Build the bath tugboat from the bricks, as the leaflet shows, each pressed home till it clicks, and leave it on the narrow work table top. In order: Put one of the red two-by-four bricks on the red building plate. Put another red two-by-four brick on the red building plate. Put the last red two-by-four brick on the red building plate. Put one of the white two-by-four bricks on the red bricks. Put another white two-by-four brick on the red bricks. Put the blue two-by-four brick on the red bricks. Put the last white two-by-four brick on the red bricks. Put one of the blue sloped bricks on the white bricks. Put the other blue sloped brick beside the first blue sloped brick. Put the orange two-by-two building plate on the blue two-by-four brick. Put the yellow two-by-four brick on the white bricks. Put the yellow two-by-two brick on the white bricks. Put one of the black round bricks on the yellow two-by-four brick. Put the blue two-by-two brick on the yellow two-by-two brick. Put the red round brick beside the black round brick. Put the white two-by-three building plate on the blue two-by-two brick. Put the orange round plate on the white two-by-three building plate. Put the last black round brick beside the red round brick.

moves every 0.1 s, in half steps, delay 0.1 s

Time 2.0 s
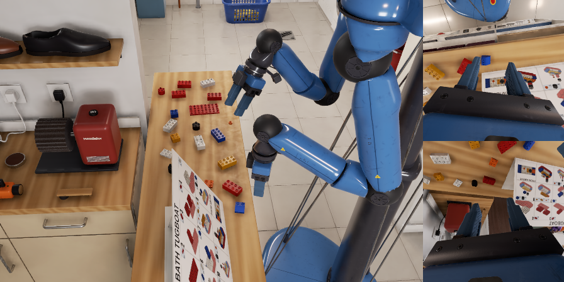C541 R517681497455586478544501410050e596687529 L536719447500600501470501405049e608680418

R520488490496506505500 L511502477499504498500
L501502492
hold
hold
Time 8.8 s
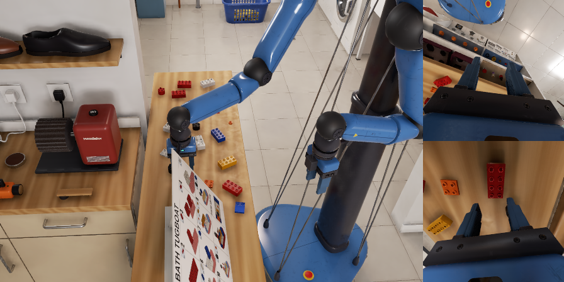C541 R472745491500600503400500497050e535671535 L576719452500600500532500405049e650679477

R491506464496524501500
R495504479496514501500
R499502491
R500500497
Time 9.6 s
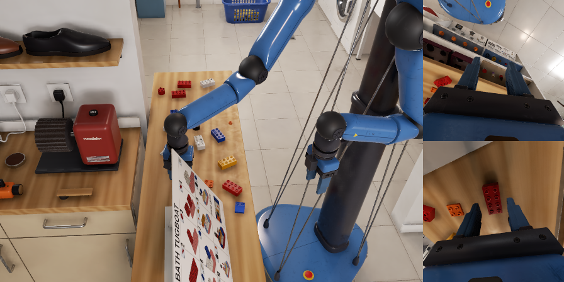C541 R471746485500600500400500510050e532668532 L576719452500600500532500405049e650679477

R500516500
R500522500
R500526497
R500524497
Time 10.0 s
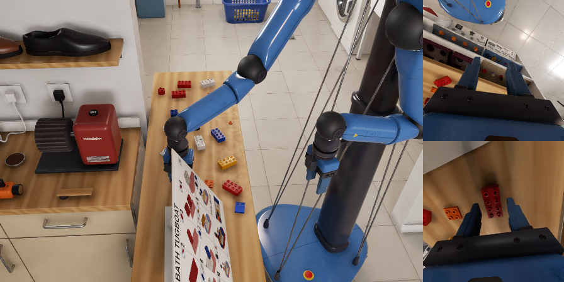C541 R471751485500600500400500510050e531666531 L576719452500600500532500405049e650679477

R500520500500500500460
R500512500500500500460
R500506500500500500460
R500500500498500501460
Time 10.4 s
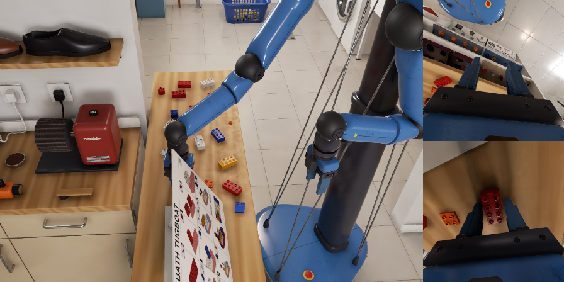C541 R471754485500600500400500510031e529664529 L576719452500600500532500405049e650679477

R500498500498500501469
hold
R500500500
hold
hold
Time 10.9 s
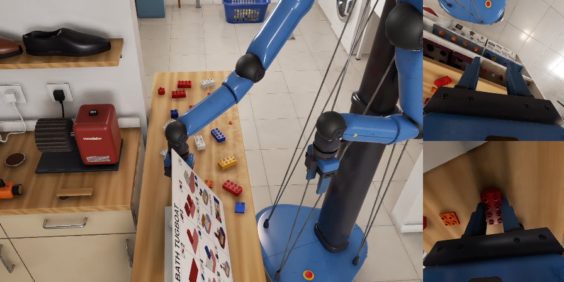C541 R471754485500600499400500510031e530665530 L576719452500600500532500405049e650679477

hold
R501486502
R501470504
R501456519502498499500
R504452539
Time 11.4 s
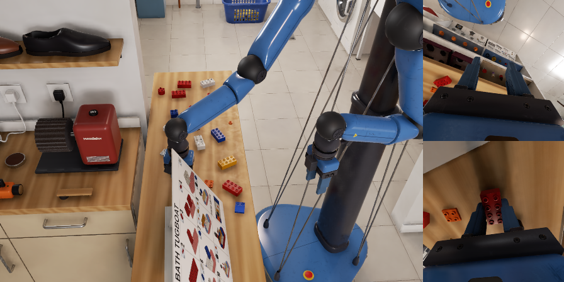C541 R471748487500600500400500509031e533668533 L576719452500600500532500405049e650679477

R509466570500496500500
R513486597500494500500
R517496609502494499500
R517498611502494499500
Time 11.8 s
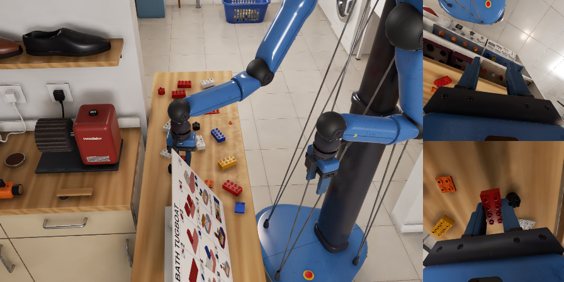C541 R473743505500600499400500506031e542678546 L576719452500600500532500405049e650679477

R518500610502494499500
R519502608502494499500
R519502608
R520502609500496500500
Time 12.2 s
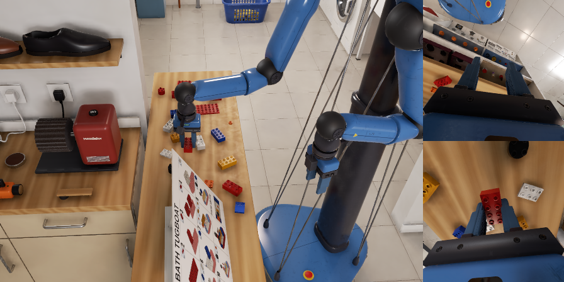C541 R477743529500600499400500502031e552684557 L576719452500600500532500405049e650679477

R521502608500494500500
R521502608503494500500
R520502606503494500500
R520502606502494499500
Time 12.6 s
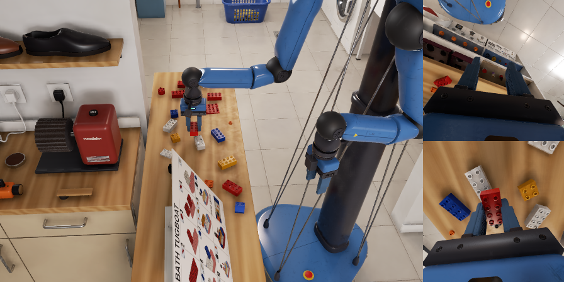C541 R482743553500600499400500497031e561686564 L576719452500600500532500405049e650679477

R519502608502494499500
R519500608503494500500
R519500608503494500500
R519500608500494500500
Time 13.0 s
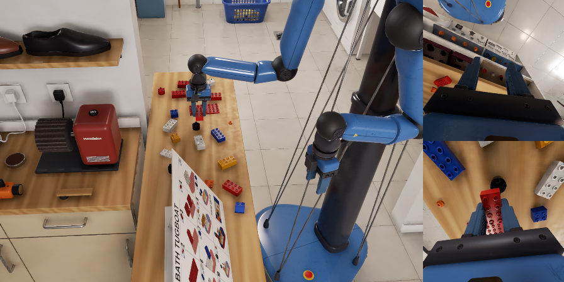C541 R486743577500600500400500493031e566687568 L576719452500600500532500405049e650679477

R517512599500494500500
R514524584502494499500
R508530551
R502530520
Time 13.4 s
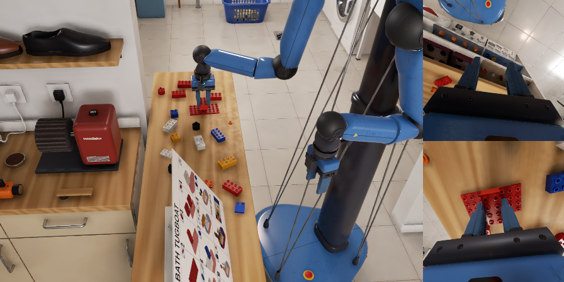C541 R490748594500600499401500489031e566687570 L576719452500600500532500405049e650679477

R500518503
hold
hold
hold
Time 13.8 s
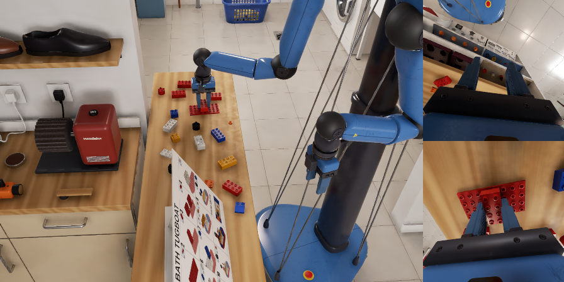C541 R490750595500600500401500489031e566687570 L576719452500600500532500405049e650679477

R501502502
R503502500
R502504499
R499504498
R500508500
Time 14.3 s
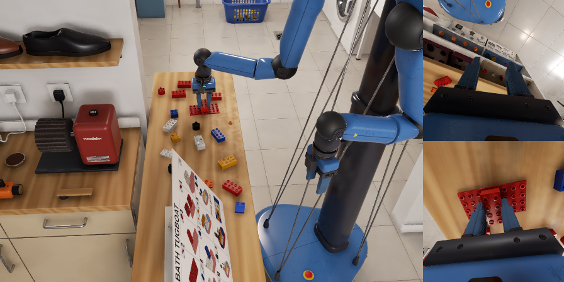C541 R490751595500600500401500489031e566687570 L576719452500600500532500405049e650679477

R500514500
R500522500
R500530500
R500516500
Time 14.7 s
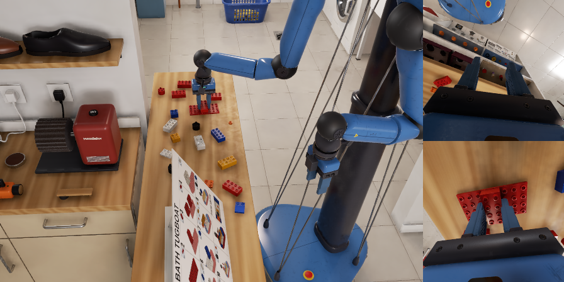C541 R490752595500600500401500489031e565687571 L577719452500600500532500405049e650679477

R502502499
R502500499
hold
hold
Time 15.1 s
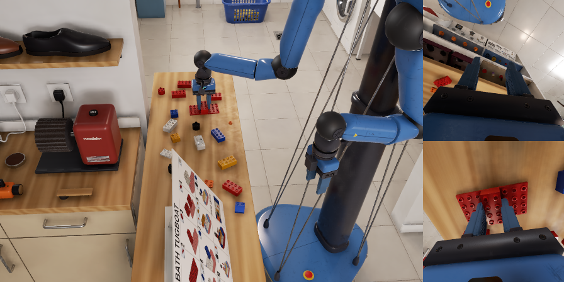C541 R490752595500600500401500489031e566687570 L576719452500600500532500405049e649679477

hold
R501500502500498500513
R498500501
hold
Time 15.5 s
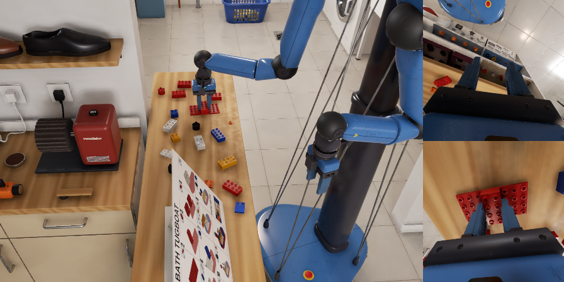C541 R490752595500600500401500488031e566687570 L576719452500600500532500405049e650679477

hold
hold
hold
R500490500
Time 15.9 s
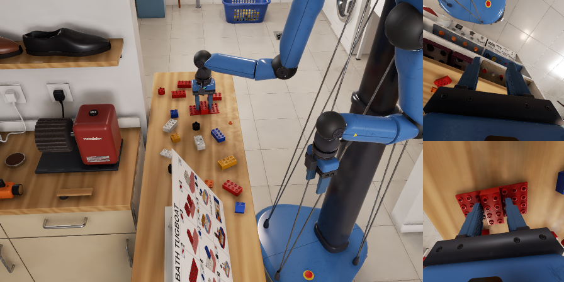C541 R490753595500600500401500488044e566687570 L576719452500600500532500405049e650679477

R500478500
R505466486500498500500
R511458460500492500500
R517466431500486500506
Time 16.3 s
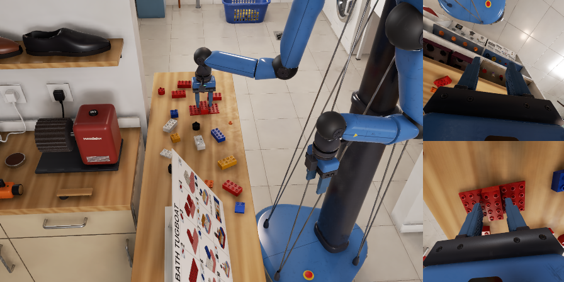C541 R491747592500600500401500487044e568687569 L576719452500600500532500405049e650679477

R522482408500482500500
R527496397499480498500
R525502395499480498500
R524502394500478500500
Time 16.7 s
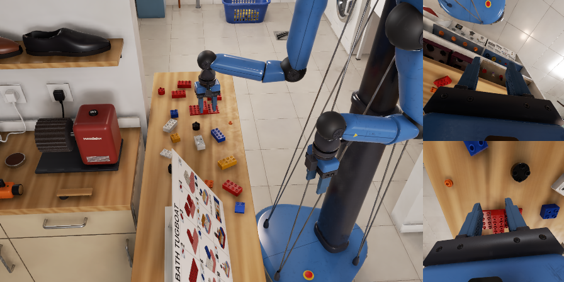C541 R495743572500600500404500473048e576688567 L576719452500600500532500405049e650679477

R524502394498478501500
R525502395497478500500
R525500395499478498500
R524500394499480498500
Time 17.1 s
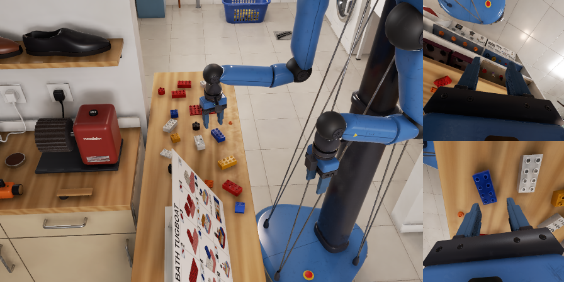C541 R501744549500600501410500457050e579688567 L576719452500600500532500405049e650679477

R524502394497480500500
R524502394497478500500
R524502394497478500500
R523500392497478500500
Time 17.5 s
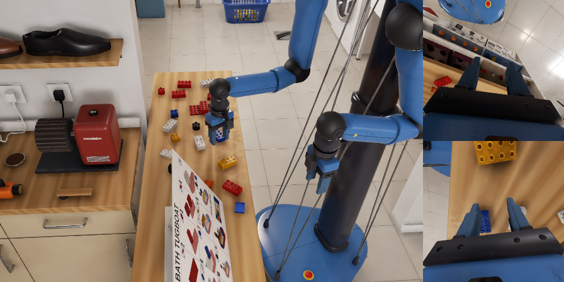C541 R506744525500600501418500443050e575688564 L576719452500600500532500405049e650679477

R524500394500478500500
R523500392500478500500
R523500392497480500500
R524500396497480500500
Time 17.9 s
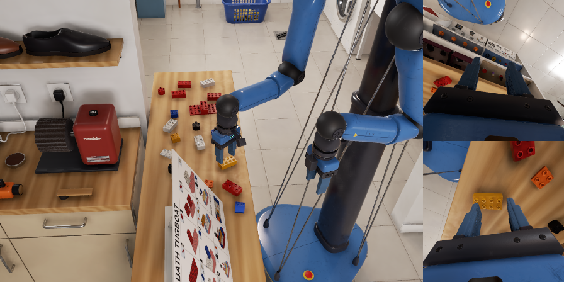C541 R512744502500600501429500430050e568687556 L576719452500600500532500405049e650679477

R523502402499480498500
R517506421499484498500
R511510450497490500500
R505510476
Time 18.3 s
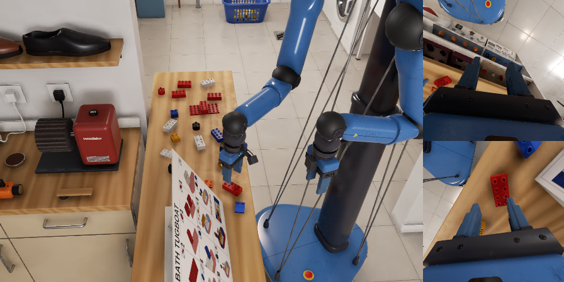C541 R516745483500600501438501421050e563684546 L576719452500600500532500405049e650679477

R501504492
hold
hold
hold
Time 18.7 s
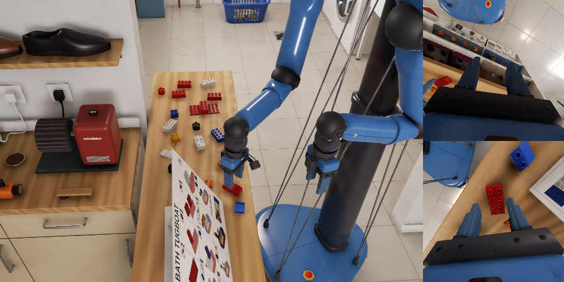C541 R516746481500600500439500421050e563684546 L576719452500600500532500405049e650679477

R496514495500502500500
R494530492500506500500
R495534496
R497530500500502500460
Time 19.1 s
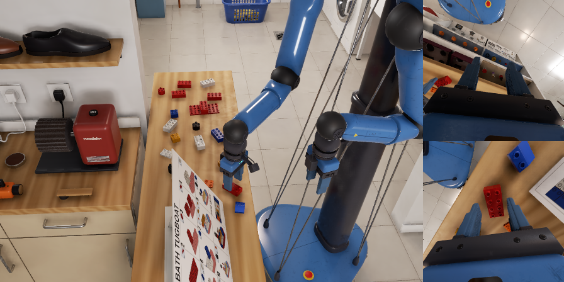C541 R516750480500600500437500422050e562684544 L576719452500600500532500405049e650679477

R499518498500500500460
R500506500500500500460
hold
R500500500500500500460
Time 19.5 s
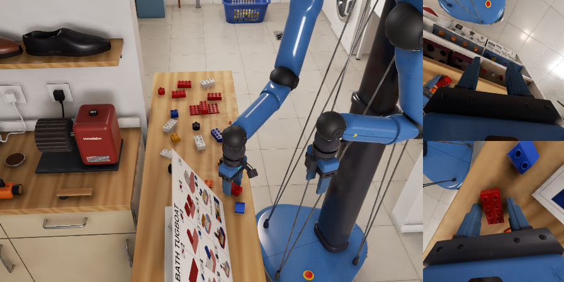C541 R515754480500600500437500422040e562684544 L576719452500600500532500405049e650679477

R500500500500500500467
hold
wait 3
R500486500
R501472502
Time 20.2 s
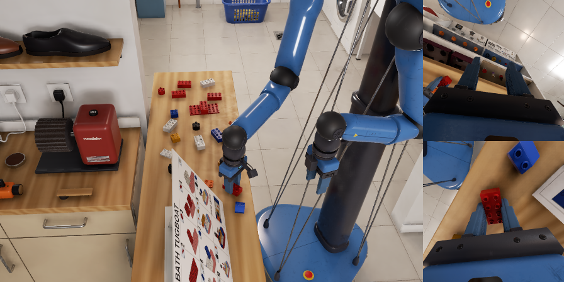C541 R515754480500600500437500422031e562684544 L576719452500600500532500405049e650679477

R499458513500498500500
R497450530500494500500
R493462562500488500500
R490482591500482500500
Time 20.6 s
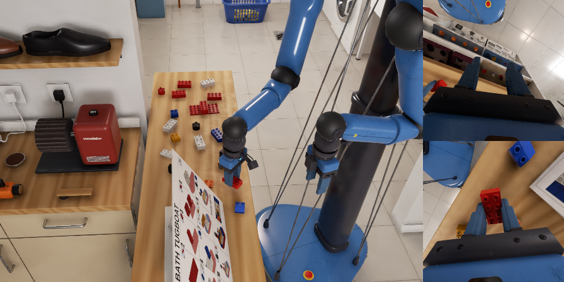C541 R515744485500600499440500420031e565685550 L576719452500600500532500405049e650679477

R487494605501480502500
R487498608503480500500
R487498608502480499500
R487498605500480500500
